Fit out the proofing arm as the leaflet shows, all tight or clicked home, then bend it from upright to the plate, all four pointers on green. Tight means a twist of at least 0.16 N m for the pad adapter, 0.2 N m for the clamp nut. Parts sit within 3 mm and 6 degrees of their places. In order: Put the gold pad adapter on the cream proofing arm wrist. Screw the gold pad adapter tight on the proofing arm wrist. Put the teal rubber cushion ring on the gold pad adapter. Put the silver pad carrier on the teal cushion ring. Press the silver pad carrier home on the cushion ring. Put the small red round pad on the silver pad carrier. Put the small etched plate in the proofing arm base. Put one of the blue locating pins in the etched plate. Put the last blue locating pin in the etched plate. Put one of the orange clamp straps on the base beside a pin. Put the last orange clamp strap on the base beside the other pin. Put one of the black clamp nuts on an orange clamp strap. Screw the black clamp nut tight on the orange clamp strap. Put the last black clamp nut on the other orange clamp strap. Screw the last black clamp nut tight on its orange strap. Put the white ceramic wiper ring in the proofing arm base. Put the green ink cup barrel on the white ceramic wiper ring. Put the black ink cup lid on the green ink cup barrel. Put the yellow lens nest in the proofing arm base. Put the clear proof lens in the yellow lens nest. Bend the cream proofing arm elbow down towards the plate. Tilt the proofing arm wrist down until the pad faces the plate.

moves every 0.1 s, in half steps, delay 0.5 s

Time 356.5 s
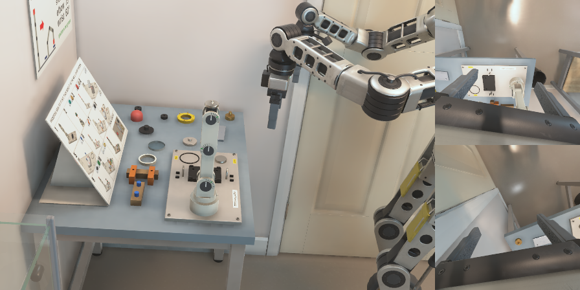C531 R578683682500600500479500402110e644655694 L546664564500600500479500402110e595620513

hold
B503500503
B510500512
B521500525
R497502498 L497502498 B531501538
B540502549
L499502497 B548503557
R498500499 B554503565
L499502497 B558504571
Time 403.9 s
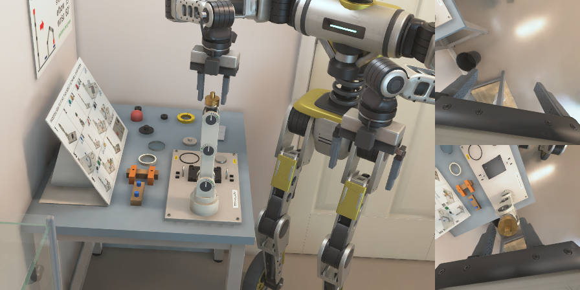C531 R503649551500600500600500500047e479610617 L580649477500600500584500445110e644611504

R500500500500390500500e499496502 Le501500498
R500500500500390500500
R499500502499398502500
R500500500500436500500
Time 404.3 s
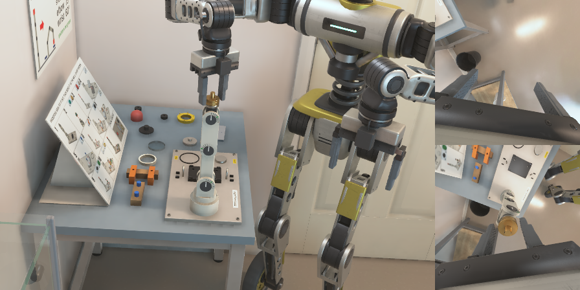C531 R503649551500600500575500566047e479610617 L580649477500600500584500445110e644611504

R500500500500476500500
hold
R500500500500502500475
R500500500500502500500
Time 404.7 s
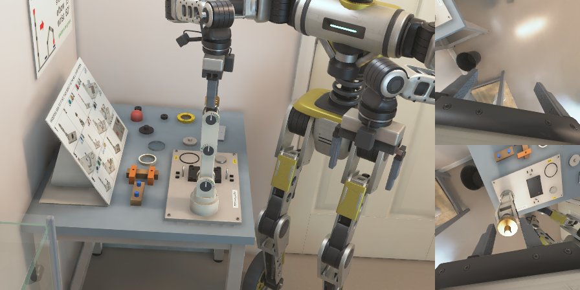C531 R503649551500600500491500600047e479610617 L580649477500600500584500445110e644611504

hold
hold
hold
R499498502
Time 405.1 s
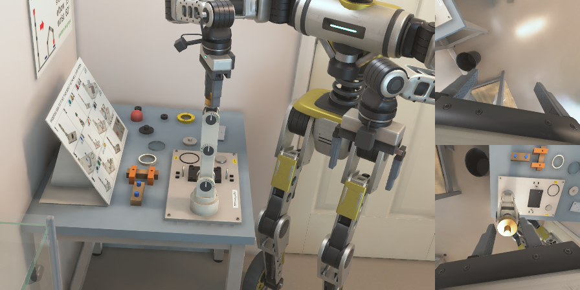C531 R504649551500600500472500596047e479611617 L580649477500600500584500445110e644611504

R499496502500508500500
R500496500500546500500
R500496500500588500500
R500496500500606500500e500492500 Le501500498
R500496500500610500500
R500496500500612500500
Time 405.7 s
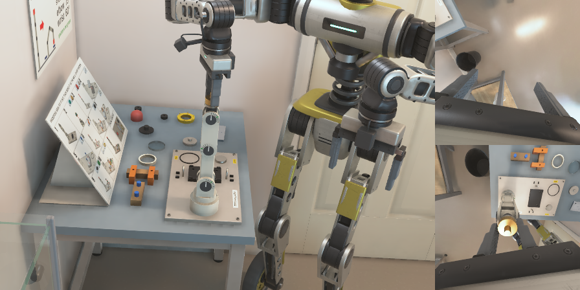C531 R504649551500600500473500596035e479611617 L580649477500600500584500445110e644611504

R498496499500610500500
R498494499500610500500e500492500 Le501500498
R498494499500612500500
R498494499500612500500
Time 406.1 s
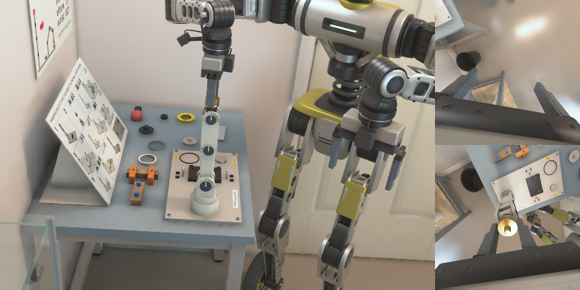C531 R504649551500600500536500593035e479610617 L580649477500600500584500445110e644611504

R498494499500610500500
R498494499500610500500e499492502 Le501500498
R498494499500612500500
R498494499499612502500
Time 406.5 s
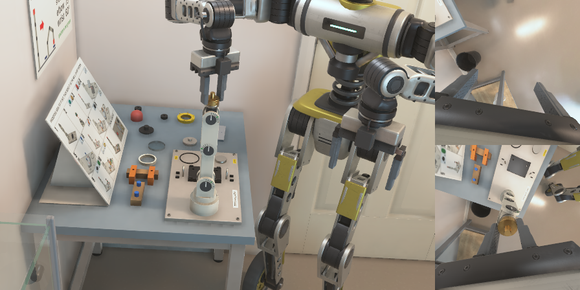C531 R504649551500600500589500546035e479610617 L580649477500600500584500445110e644611504

R498494499499612502500
R498494499499612502500e499492502 Le501500498
R497494501499612502500
R497494501500612500500
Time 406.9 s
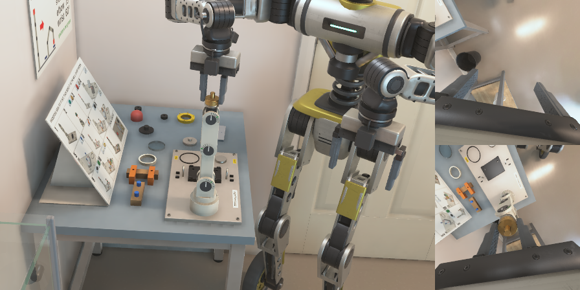C531 R504649551500600501594500465035e479609617 L580649477500600500584500445110e644611504

R497496501500612500500
R500498500500612500500e500492504
R500498500502606501500
R500498500502568501500
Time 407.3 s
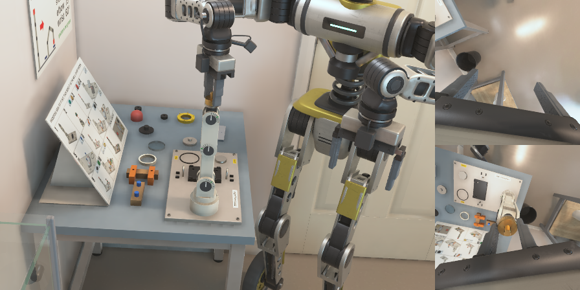C531 R504649551500600500537500407035e479609617 L580649477500600500584500445110e644611504

hold
R501500498498506499500
hold
R501500498500502500515
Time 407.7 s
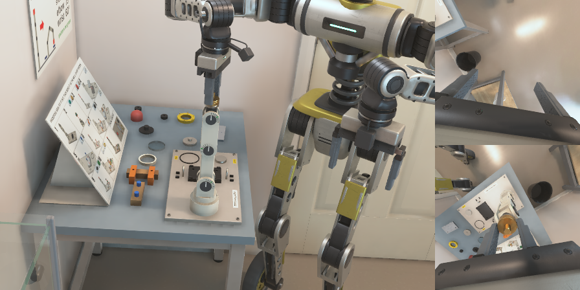C531 R503648551500600499457500410036e479608617 L580649477500600500584500445110e644611504

hold
hold
R500500500
R500498500
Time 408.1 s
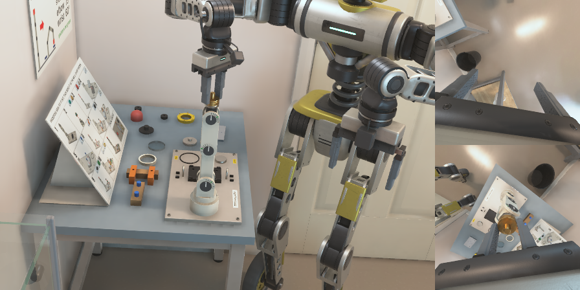C531 R503648551500600500433500426035e479608617 L580649477500600500584500445110e644612504

R500486500
R499472502
R488458509499506502500e499466513
R476454518500516504500e498450527
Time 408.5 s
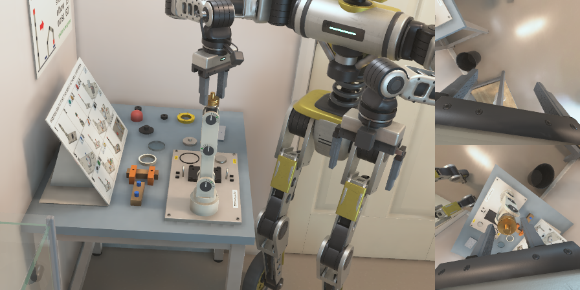C531 R503648551500600500432500427050e479608617 L580649477500600500584500445110e644612504

R460468530499526506500e495458541
R446488538498534508500e491482552
R438500543498536508500
R438502543497536510500
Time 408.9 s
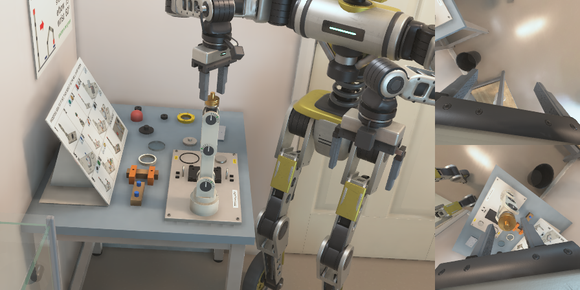C531 R503644551500600500432500427050e479606617 L580649477500600500584500445110e644612504

R437504545497536510500
R437506545497536510500
R449508535498528508500
R466510522500516504500e502484533
